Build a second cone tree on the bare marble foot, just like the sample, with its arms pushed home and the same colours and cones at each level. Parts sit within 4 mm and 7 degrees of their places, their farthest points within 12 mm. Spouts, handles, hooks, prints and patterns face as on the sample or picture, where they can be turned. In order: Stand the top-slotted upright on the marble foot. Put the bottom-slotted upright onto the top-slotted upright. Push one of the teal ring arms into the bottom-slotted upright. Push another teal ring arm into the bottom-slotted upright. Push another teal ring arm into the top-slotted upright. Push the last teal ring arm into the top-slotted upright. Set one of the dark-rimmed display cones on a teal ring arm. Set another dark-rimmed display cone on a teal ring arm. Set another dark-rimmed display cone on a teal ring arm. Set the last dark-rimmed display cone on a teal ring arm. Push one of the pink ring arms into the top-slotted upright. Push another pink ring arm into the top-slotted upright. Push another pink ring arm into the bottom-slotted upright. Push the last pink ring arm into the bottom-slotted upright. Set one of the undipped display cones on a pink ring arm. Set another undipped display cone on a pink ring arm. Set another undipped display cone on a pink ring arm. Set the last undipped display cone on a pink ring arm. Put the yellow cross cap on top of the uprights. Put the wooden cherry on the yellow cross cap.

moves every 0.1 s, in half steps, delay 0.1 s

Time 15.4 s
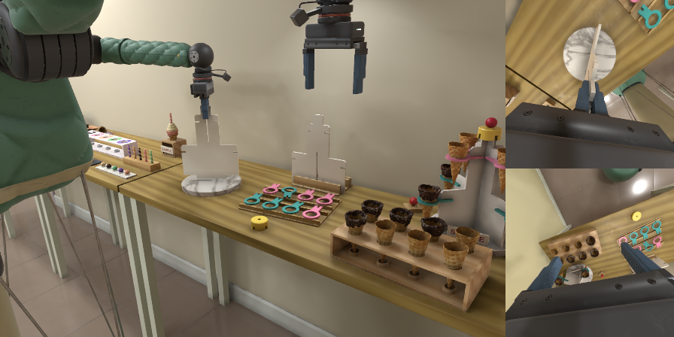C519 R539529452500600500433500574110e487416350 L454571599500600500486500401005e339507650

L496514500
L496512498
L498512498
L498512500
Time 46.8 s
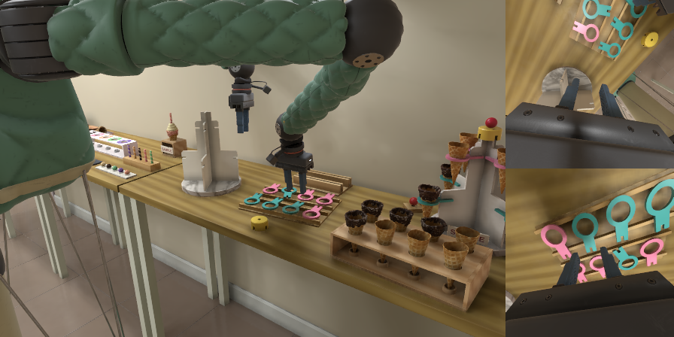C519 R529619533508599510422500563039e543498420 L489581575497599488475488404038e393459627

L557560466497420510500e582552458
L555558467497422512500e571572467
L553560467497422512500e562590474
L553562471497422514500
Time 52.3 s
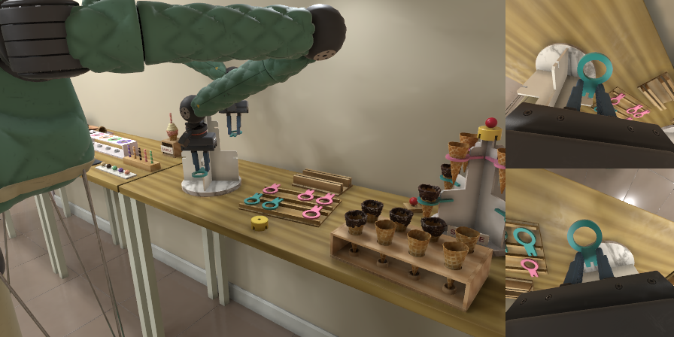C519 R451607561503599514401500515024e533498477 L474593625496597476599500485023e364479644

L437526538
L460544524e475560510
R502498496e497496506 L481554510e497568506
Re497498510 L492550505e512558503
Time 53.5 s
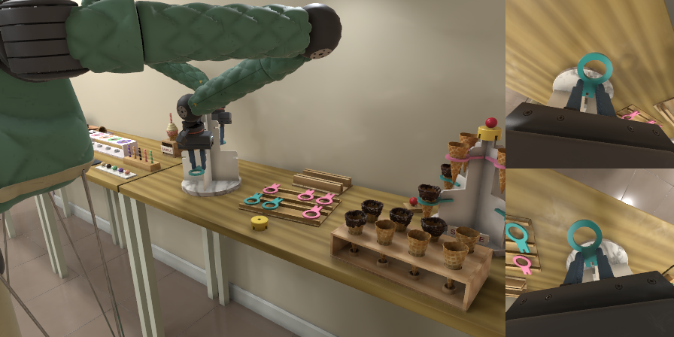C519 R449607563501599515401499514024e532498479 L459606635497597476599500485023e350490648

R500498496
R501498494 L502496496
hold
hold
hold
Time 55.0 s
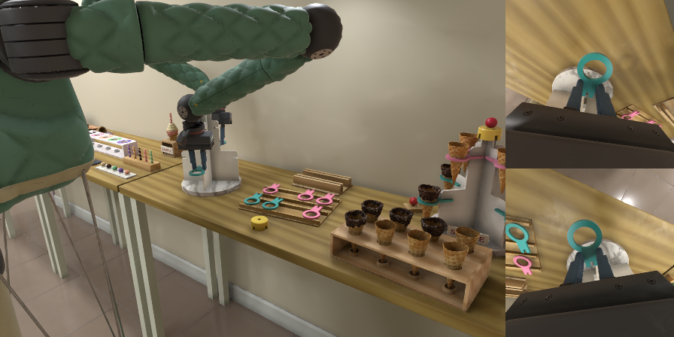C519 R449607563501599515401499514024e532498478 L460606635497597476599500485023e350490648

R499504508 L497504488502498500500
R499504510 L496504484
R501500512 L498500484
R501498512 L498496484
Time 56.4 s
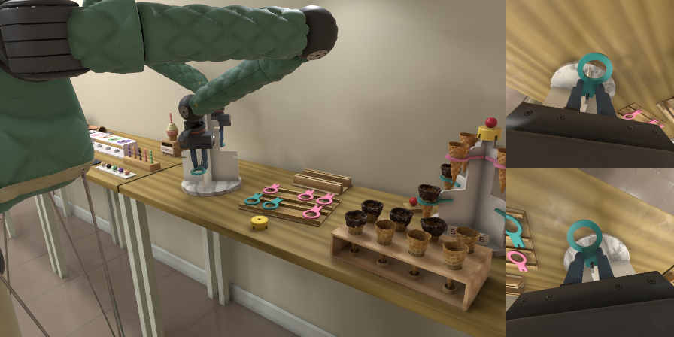C519 R450608568502599514401500514024e531499482 L459608630497597476599500486023e350489648

R502500504 L499502488
R502502504 L497502488
R503502506 L497504486
R503500508 L496504484
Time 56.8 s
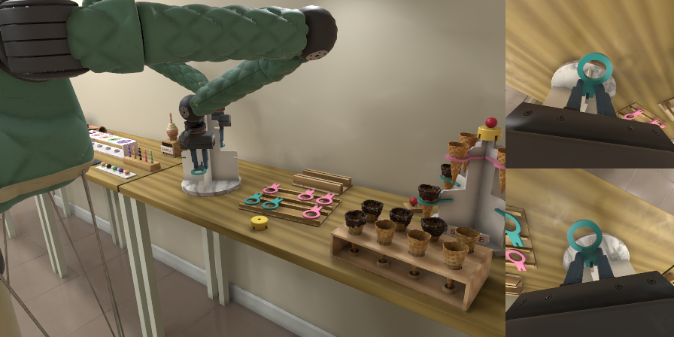C519 R450608569502599515401500513024e531499482 L459608629496597476599500486023e351490648

R501498508 L496502480
R501496510500502498500 L496500476
R501496510 L496498474
R501496510502502500500 L496496478
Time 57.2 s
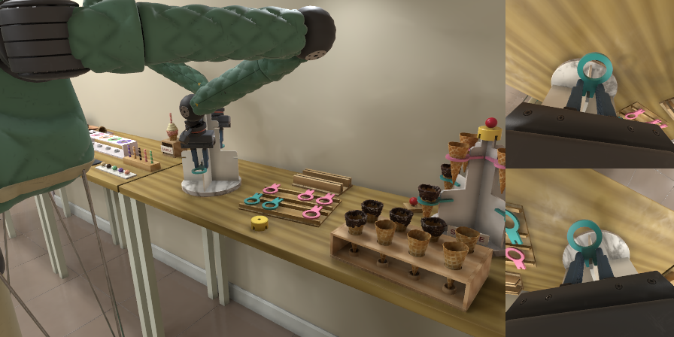C519 R450608571503599514401501513024e530499484 L458608627496597476599500486023e351490648

R501496512 L496496480
L498496484498500500500
R500496504
hold
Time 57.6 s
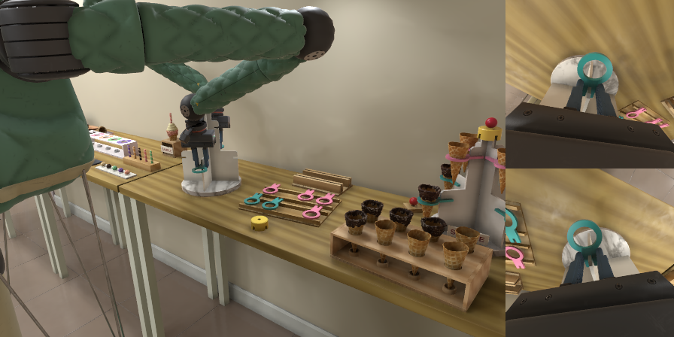C519 R450608573503599514401501514024e529499485 L458608625496597476599500486023e351489648

hold
R500498500 L497498494500500500500
R500500498500500500515 L498500498500498500515
L498500498500498500500
hold
R500498496
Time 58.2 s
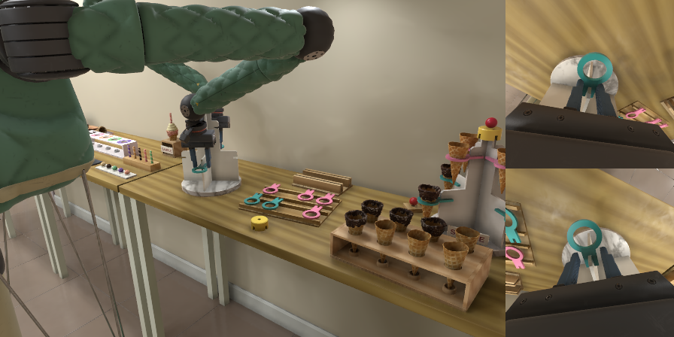C519 R450608573502599513401501514039e529499485 L458608625497597477599500486027e351489648

R500496496 L500494498
R500488496 L500486498
R500476496 L500474496
R500456496 L500454496e508484497
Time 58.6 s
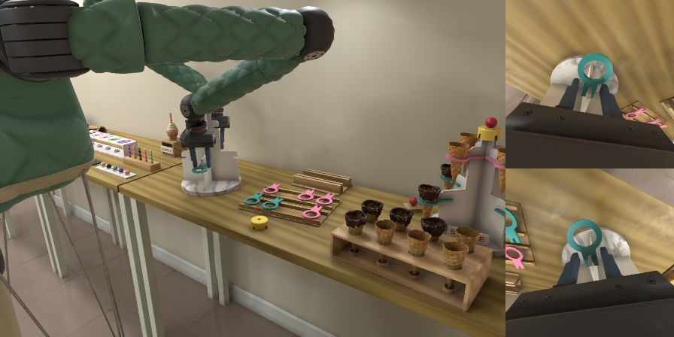C519 R450608573502599514401500514039e529499485 L458608625497597476599500486038e350489648

R500440496 L500438496
R503428494 L503426494502506498500
R513426491500502500500e506458481 L507426489502512498500
R535440485498506500500e513466467 L518438480501524494500
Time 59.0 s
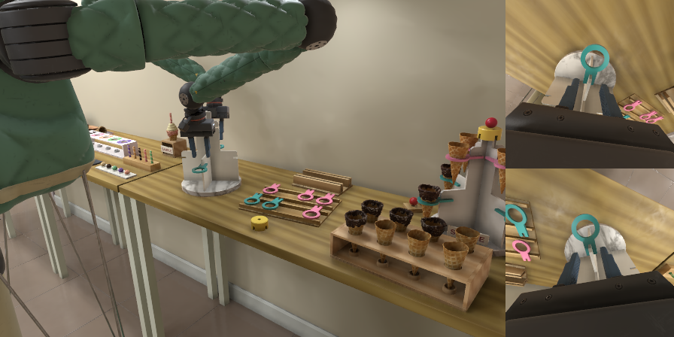C519 R451597572503599514401501514039e530492482 L458596625497597477599499485038e348483648

R558456476498510502500e521476446 L529460471503540490500
R583482464496512504500e527496427 L542484460505556487500
R606496458494516503500e530498417 L552498453507568485500
R614506453494518503500e528506415 L555506449507574485500
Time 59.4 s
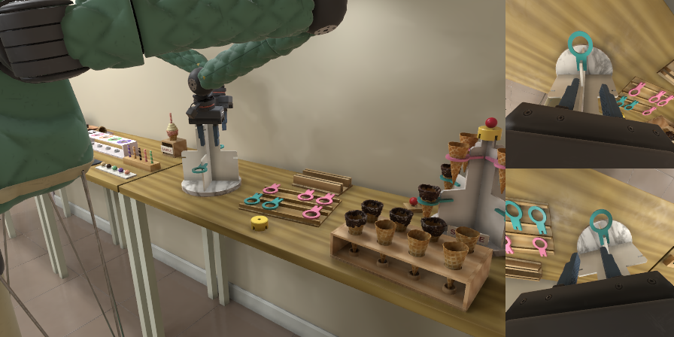C519 R462588568502599512402500520039e535485470 L464588620498598480591494459038e351480647

R614506453494520503500e522508420 L553508449506576483500
R610508453494518503500e519512424 L549510449507574485500
R610506455494518501500e515510428 L550506451507574487500
R612504455496518500500e512510433 L552504451507574487500
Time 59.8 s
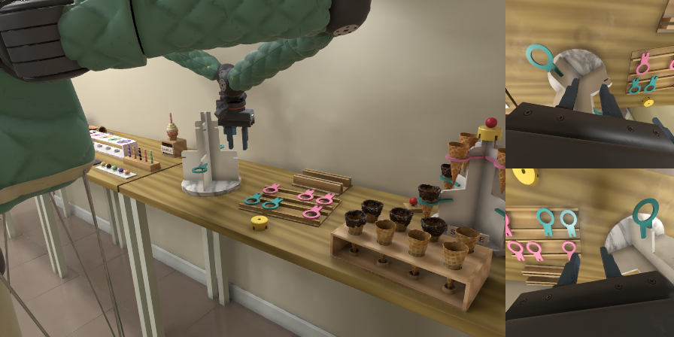C519 R486590559501600508406498533039e540485452 L476590610499599486555489417038e363482645

R614506455496518500500e510512433 L551510449509576487500
R612506455494518501500e507514445 L547510449509576489500
R612508455494520501500e505514449 L541514448509576491500
R608504457496518500500e504512455 L531518447507576493500
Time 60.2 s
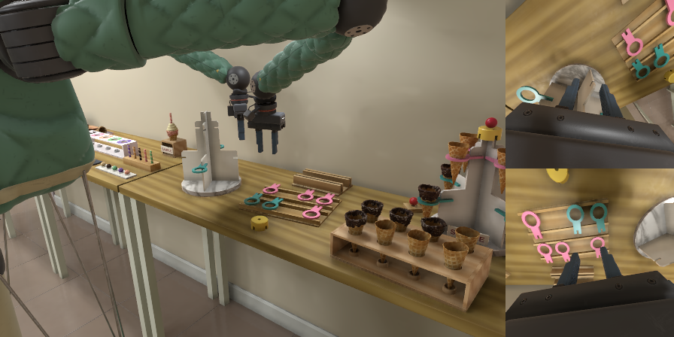C519 R510592550501600504411499545039e542486436 L487592599501600492502492400038e376484640

R599506460496516500500e501510470 L517526442507574493500
R579502468496514500500 L508530441509574493500
R558500476496510500500 L504534441510576495500e552524475
R533496487498506498500 L506532439510576497500
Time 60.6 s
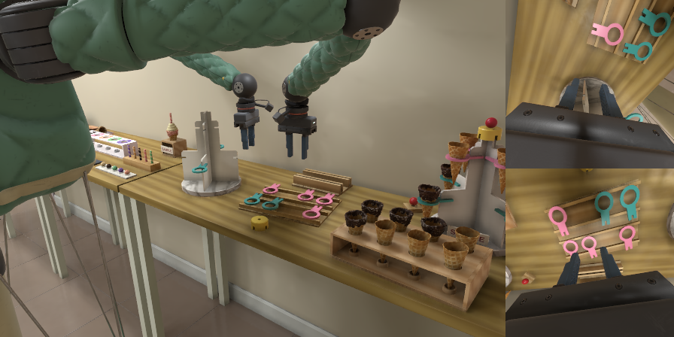C519 R532594541500600501417499556039e543487425 L492598587502600497449499414038e386488636

R517498492498504498500 L506534439510576499500
L504536439510574499500
L504534439510576499500e559520464
R496498500 L504534439510576501500
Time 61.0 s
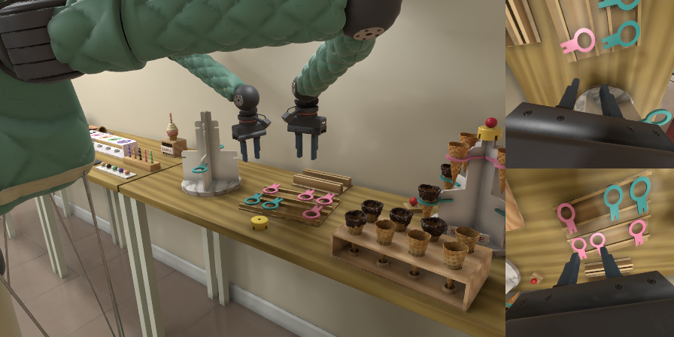C519 R538593539500600500419500559039e543487423 L494606574503600503411504455038e397490631

L504532439510574503500
L504534439510572503500
R496496500 L505530443510568503500
L504524453510556503500e552512459
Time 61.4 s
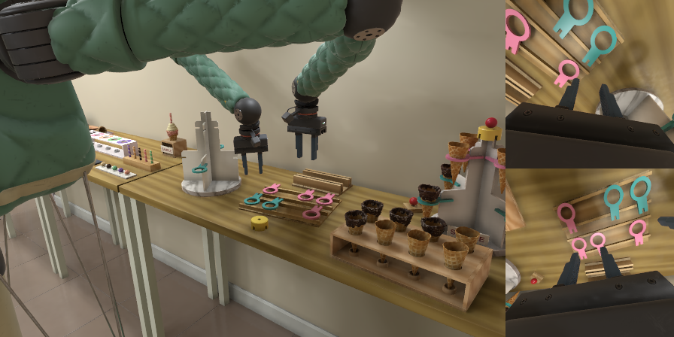C519 R538594539500600500419500559039e543487423 L496614562505600509400504508038e408492623

L501518468506542503500
L500508480504526502500
L495504490502512502500
L496498496
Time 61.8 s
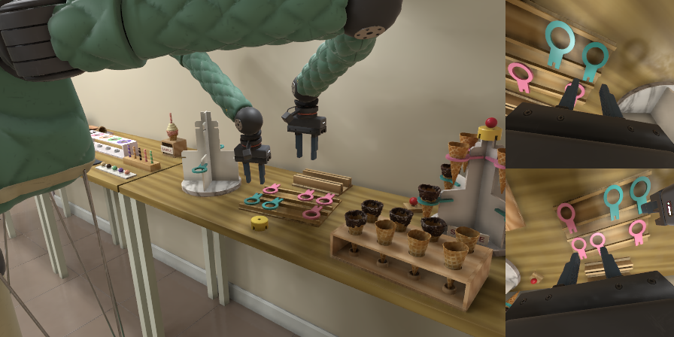C519 R538594539500600500419500559039e543486424 L497618554506599512408501540038e415492617

hold
L498498500
hold
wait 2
R496496500 L494496503
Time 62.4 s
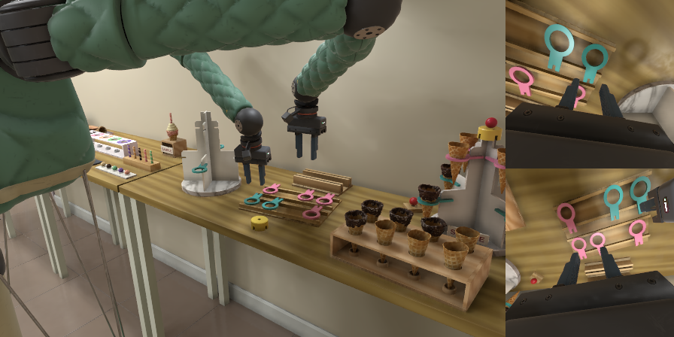C519 R538594540500600500419500559039e543486424 L497619554506599512409500541038e416492617

R494494503
hold
L496498500
hold
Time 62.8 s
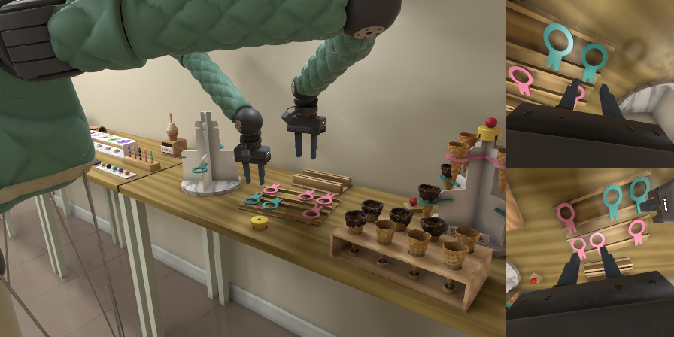C519 R537593540500600500419500559039e543486424 L497618554506599512409500541038e415492617

hold
L498506498500502500500
L498516498
L496528498
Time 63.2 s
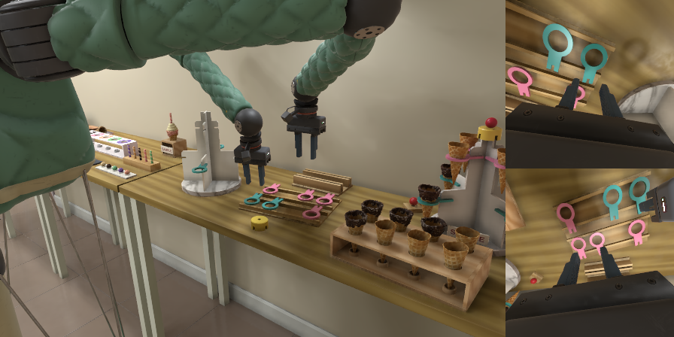C519 R537593540500600500419500559039e543486424 L497620554506599512409500542038e415493617

L498538498
L498540498
L498536498
L498524498
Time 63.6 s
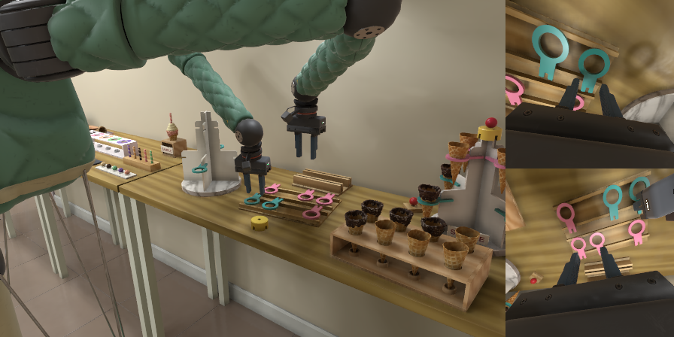C519 R537593540500600500419500559039e543486424 L496628554505599512409500542038e417498616

L496514498
L496504500
hold
L498498500500500500461
